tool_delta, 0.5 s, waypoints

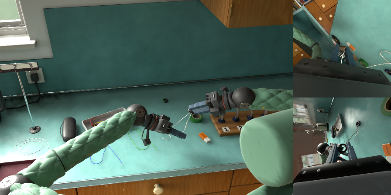R 184 743 1004, -88 42 22, 46 86 23, 28. L 130 810 918, 87 49 -4, -29 59 75, 20. Camera 889, -1 56 83, 100 2 0

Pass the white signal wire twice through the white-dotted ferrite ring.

R501500499500500500473 L484505471506502497505
